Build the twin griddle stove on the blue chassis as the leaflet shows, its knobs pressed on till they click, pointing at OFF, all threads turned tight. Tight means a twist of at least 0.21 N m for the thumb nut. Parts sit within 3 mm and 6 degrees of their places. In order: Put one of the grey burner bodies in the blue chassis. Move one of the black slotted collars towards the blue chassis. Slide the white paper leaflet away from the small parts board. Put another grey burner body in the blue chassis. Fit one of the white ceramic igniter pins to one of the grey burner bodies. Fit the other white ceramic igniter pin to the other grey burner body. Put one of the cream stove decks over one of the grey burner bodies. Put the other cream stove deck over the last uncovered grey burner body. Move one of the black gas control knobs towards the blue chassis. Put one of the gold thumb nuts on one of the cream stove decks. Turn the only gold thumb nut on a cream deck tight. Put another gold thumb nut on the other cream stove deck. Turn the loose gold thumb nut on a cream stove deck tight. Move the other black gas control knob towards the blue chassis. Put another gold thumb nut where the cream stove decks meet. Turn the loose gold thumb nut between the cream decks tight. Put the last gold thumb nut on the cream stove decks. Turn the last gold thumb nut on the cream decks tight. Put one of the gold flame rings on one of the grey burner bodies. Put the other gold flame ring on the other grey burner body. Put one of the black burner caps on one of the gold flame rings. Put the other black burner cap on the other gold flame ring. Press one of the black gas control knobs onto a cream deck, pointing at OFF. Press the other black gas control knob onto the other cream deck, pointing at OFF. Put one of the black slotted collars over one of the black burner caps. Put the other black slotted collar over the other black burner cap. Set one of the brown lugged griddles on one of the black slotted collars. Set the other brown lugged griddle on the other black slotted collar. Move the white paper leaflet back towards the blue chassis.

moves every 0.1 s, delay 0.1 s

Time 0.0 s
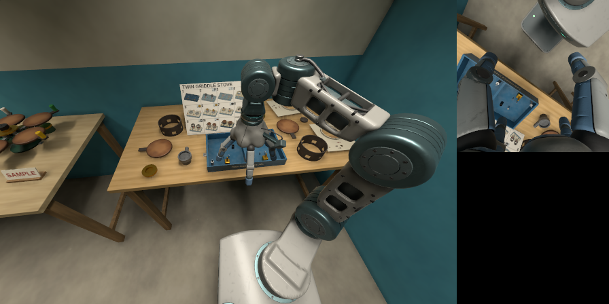C549 R515601332500600500400500499160t500407658i593500658m500593658r407500658e568545290 E500549

hold
R500498500
R500493500e500493500
R500489500e500488500
R500489500e500488500
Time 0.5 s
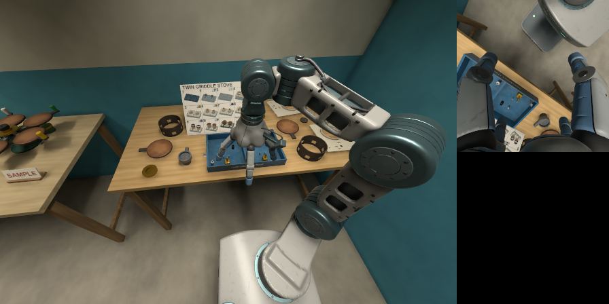C549 R515601332500600500400500499160t500407658i593500658m500593658r407500658e568545290 E500549

hold
hold
hold
hold
hold
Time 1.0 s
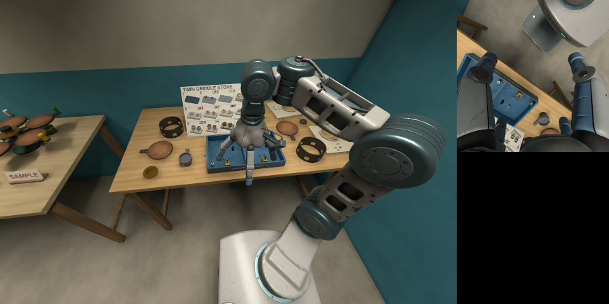C549 R515601332500600500400500499160t500407658i593500658m500593658r407500658e568545290 E500549

Re505500495
hold
Re506500494
hold
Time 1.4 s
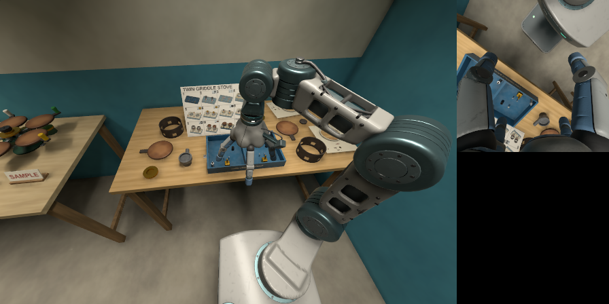C549 R515601332500600500400500499160t500407658i593500658m500593658r407500658e569545289 E500549

R499498501t500507500i493500500m500493500r507500500e503500496
R494493504t500512500i488500500m500488500r512500500e499500501
R489490507t500511500i489500500m500489500r511500500
R475498515t500511499i490500499m500490499r511500499
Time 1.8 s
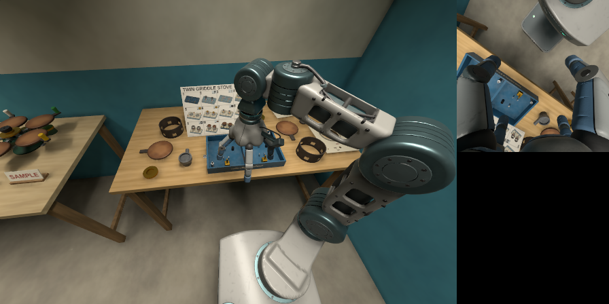C549 R513600333500600500400500499150t500416658i585500658m500585658r415500658e569545288 E500549

R462513525t500511500i489500500m500489500r511500500
R453527531t500511500i489500500m500489500r511500500
R450534534t500512500i488500500m500489500r511500500
R450537534t500511500i489500500m500489500r511500500
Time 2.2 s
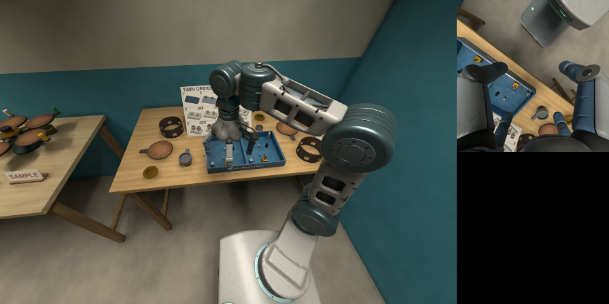C549 R495608345501600499400501499120t500431658i571500658m500571658r430500658e552546302 E500549

R450538533501501501500t500505500i491500500m500491500r504500500
R450538533t500503500i496500500m500496500r504500500
R450538533
R450538533t500508500i490500500m500491500r511500500
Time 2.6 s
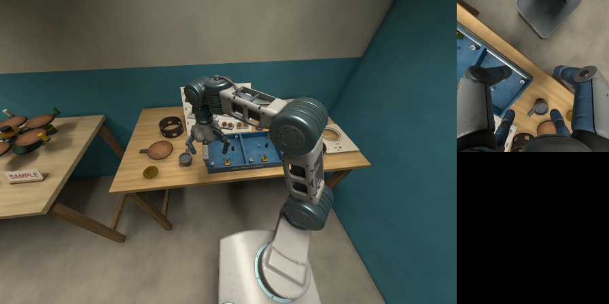C549 R474624359500600499400500499107t500438658i563500658m500563658r436500658e532553316 E500549

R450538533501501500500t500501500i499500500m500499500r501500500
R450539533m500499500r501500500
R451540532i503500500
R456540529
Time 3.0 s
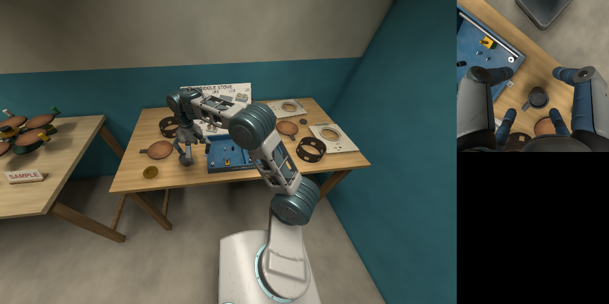C549 R456638371501600499400501500102t500440658i561500658m500560658r439500658e515562326 E500549

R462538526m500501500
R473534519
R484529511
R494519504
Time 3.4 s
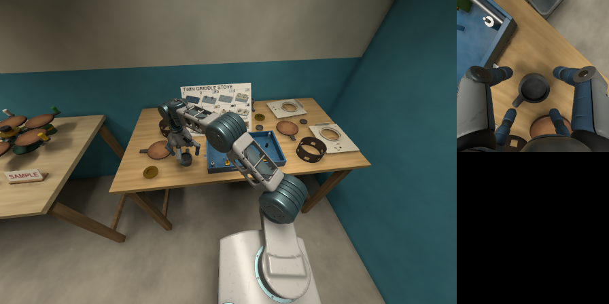C549 R443653380501600499400501500103t500439658i561500658m500561658r439500658e498576335 E500549

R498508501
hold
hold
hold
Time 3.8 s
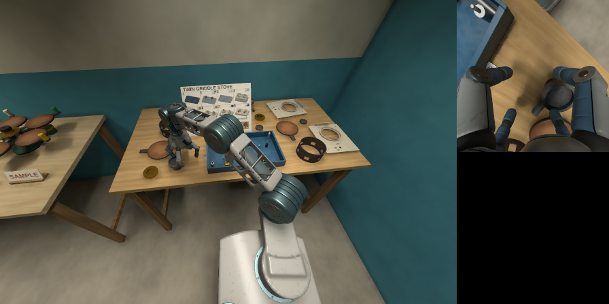C549 R441657380501600500400501500103t500439658i561500658m500561658r439500658e496578336 E500549

hold
R493495496
R485491492500501500500
R474493487500503501500
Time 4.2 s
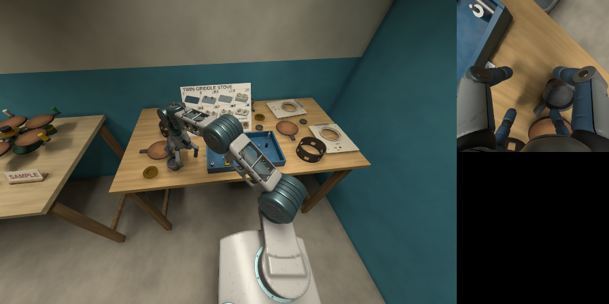C549 R439655379500600500400500500103t500439658i561500658m500561658r439500658e496578336 E500549

R469498484499504501500e481509496
R473504486500503500500
R482508490500502500500
R492506495
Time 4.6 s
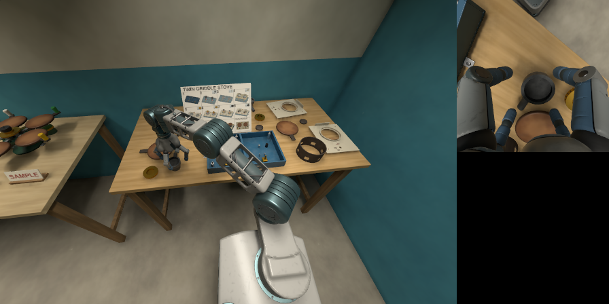C549 R428656373500600500400500505103t500439658i561500658m500561658r439500658e487581333 E500549

hold
hold
hold
R500500500
R500504500t500512500i489500500m500489500r511500500
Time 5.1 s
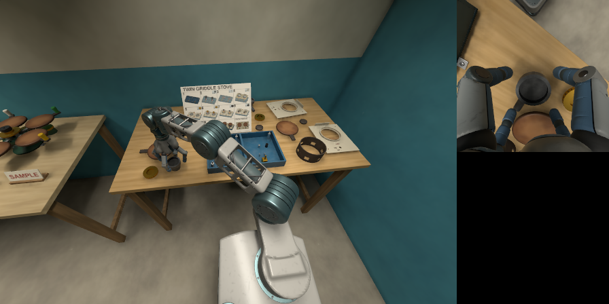C549 R427656373500600500400500505103t500439658i561500658m500561658r439500658e487582333 E500549

R500512500
R501515500500499499500t500512500i489500500m500489500r511500500
R501512500t500512500i488500500m500488500r512500500
R500507500t500511500i487500500m500487500r513500500
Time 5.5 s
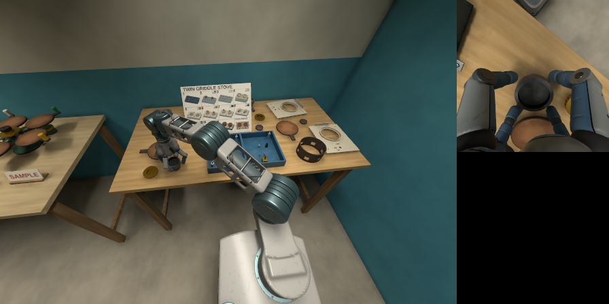C549 R427661373500600499400500504080t500452658i550500658m500550658r450500658e486583333 E500549

Rt500504499i494500499m500494499r506500499
Rt500509497i485500496m500485496r515500496
Rt500517494i474500491m500473491r525500491
Rt500521493i468500488m500468488r530500488
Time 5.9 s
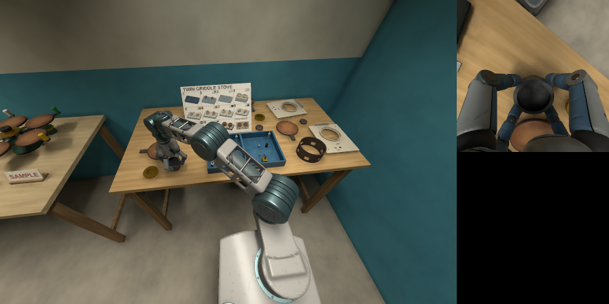C549 R427662373500600499400501504066t500459657i543500658m500544658r458500657e486584334 E500549

R500500500
hold
R500498500500501500500
R503488501500505500500t500519494
R508475504500510500500
R521468509500521500500
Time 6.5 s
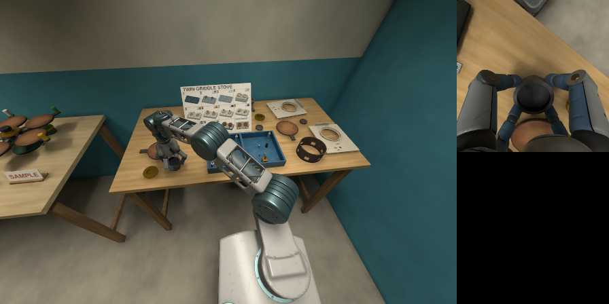C549 R428660373501600499400501509065t500459657i543500657m500543657r459500657e488581333 E500549

R532469514500531500500
R537476516500537500500
R535483515500538500500e527487504
R530489513500539500500
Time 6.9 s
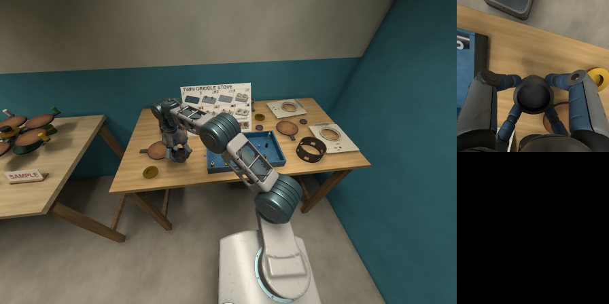C549 R441648379500600499415500552065t500459657i543500657m500543657r459500657e498574335 E500549

R528492512500539500500
R525493511500539499500
R524494510500539499500
R523495510500539500500
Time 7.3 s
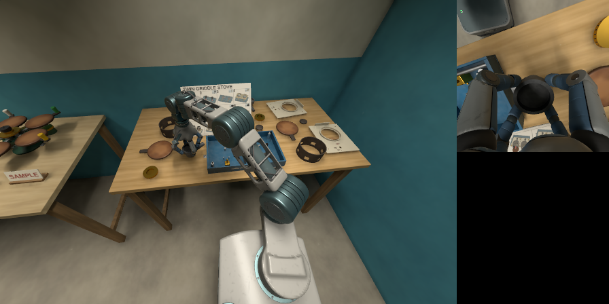C549 R451646383500600499450501586065t500459657i543500657m500543657r459500657e504571336 E500549

R523495510501539500500
R522495509501539500500
R521496509500539500500e514496502
R522495509500540500500e515497502
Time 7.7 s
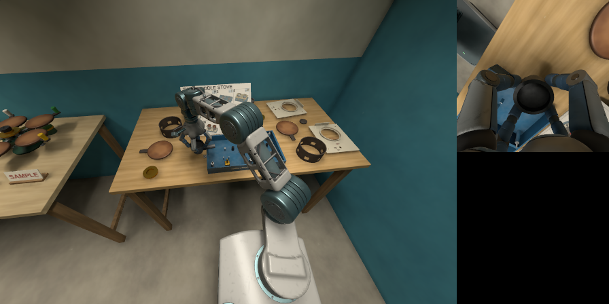C549 R461644388500600500511500599065t500459657i543500657m500543657r459500657e511567336 E500549

R523495510500539500500
R523495509500539500500
R524496510500539500500
R526497511500539500500
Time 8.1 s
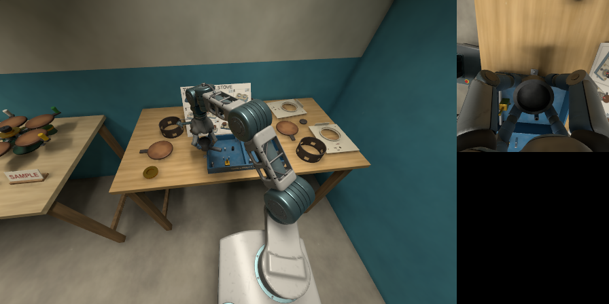C549 R469643392499600500558500582065t500459657i543500657m500543657r459500657e515566337 E500549

R528498512500539500500
R531500514500539500500
R535503515500539500500
R536513515500537500500
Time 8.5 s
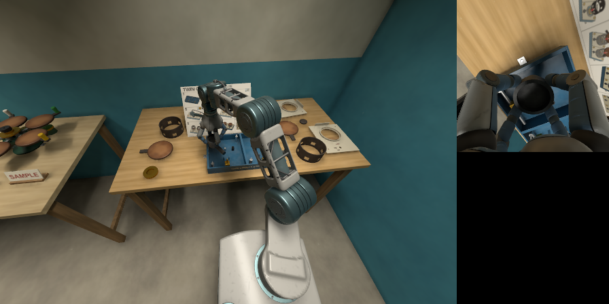C549 R483643398499600500595501530065t500459657i543500657m500543657r459500657e523563339 E500549

R533522514500532500500
R522526509500522500500
R509524504500512500500
R502514500500505499500
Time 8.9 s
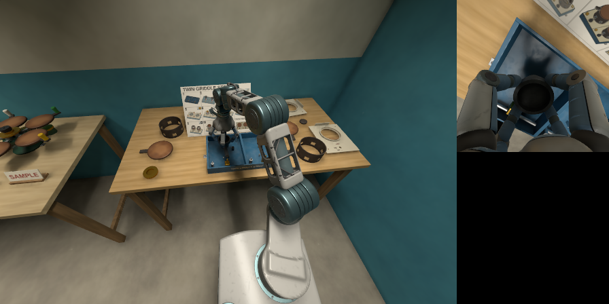C549 R494652402499600500600501490065t500459657i543500657m500543657r459500657e527565342 E500549

hold
R500498500501500500500
R500498500
R500499500500500500500
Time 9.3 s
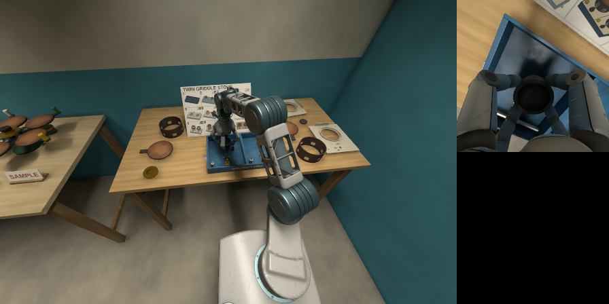C549 R494654403500600501599501487065t500459657i543500657m500543657r459500657e526565342 E500549

R500500499
R499500499500501500500i469499488m501469488r528499489
R499501498e503504500
R499503499e503504500
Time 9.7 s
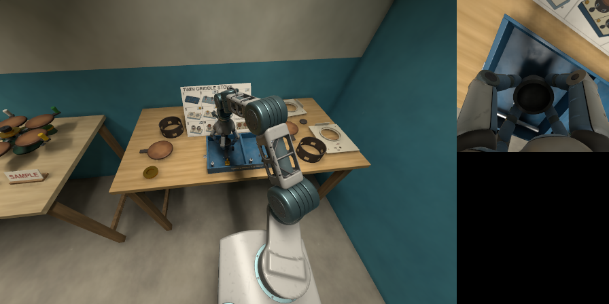C549 R494655403500600501599501487065t500459657i543500657m500543657r459500657e527566342 E500549

R500504500e501502500
R500504500
R500504499i469499488m501469488r528499489
R500505500i469499488m501469488r528499489
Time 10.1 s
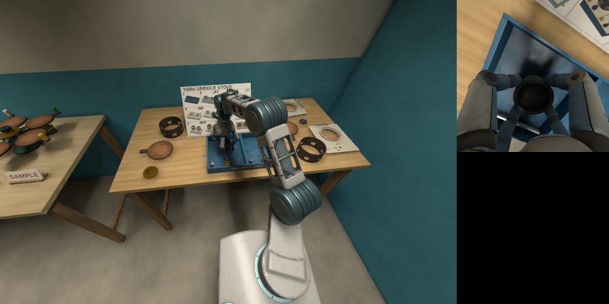C549 R494657402500600501599500487065t500459657i543500657m500543657r459500657e527567342 E500549

R500505500i469499488m501469488r528499489
R500504500i469499488m501469488r528499489
R500504500i469499488m501469488r528499489
R500504500i469499488m501469488r528499489
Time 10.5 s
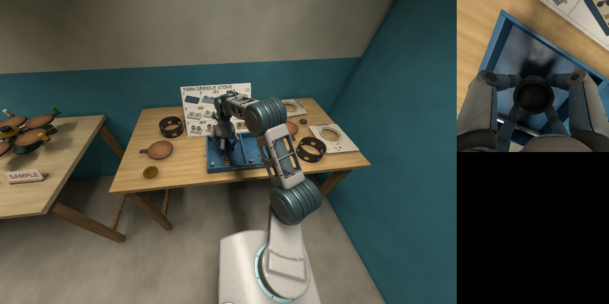C549 R494659403500600501599501487065t500459657i543500657m500543657r459500657e526568343 E500549

R500504500i469499488m501469488r528499489
R500504500i469499488m501469488r528499489
R500504500i469499488m502469488r528499489
Ri469499488m502469488r528499489
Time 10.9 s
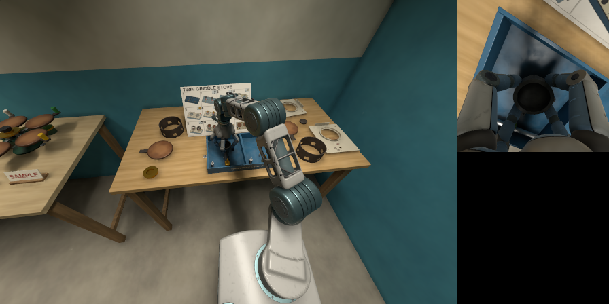C549 R494661403500600501599501487065t500459657i543500657m500543657r459500657e526568343 E500549

R500499500i469499488m502469488r528499489
Ri469499488m502469488r528499489
Ri469499488m502469488r528499489
Ri469499488m502469488r528499489
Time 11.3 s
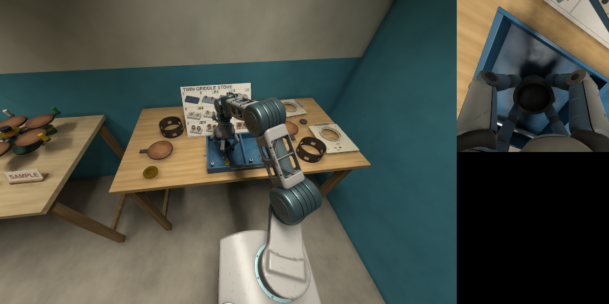C549 R494661403499600501599501487066t500459657i543500657m500544657r458500657e526568343 E500549

Ri469499488m502469488r528499489
Ri469499488m502469488r528499489
Rt500518495i471499489m502470489r527499490
R500500500t500509498i486499496m501485496r513499496
Rt500499500i501500500m500501500r499500500
R500499500t500498500i502500500m500502500r498500500
R500498500t500496500i504500500m500504500r496500500
R500490499t500488500i511500500m500511500r488500500
R500478499t500476501i523500500m500524500r476500500
R510471493500501500500t500468501i531500500m500531500r468500500
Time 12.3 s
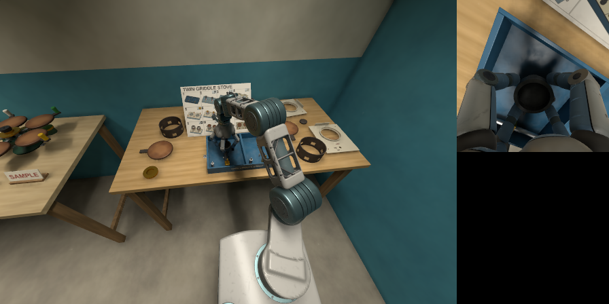C549 R494658402499600501599501487083t500450657i551500658m500551658r450500657e527566342 E500549

R525470484t500464500i536500500m500536500r463500500
R541475475499502500500t500474499i528500499m500528499r472500499
R551483468499503500500t500485499r482500499
R555492465499503500500i507500499
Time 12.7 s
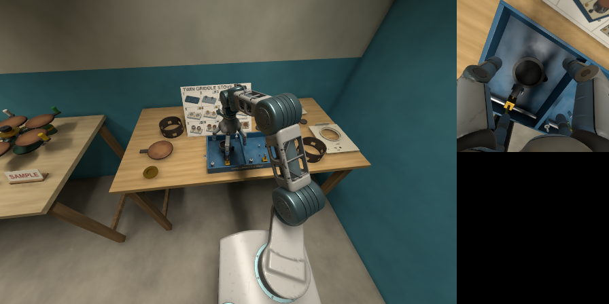C549 R506647395499600501599501484160t500410658i589500658m500590658r411500658e539556331 E500549

R557496463499504500500
R558498463499504500500
R557499463499505500500
R557499463499505500500
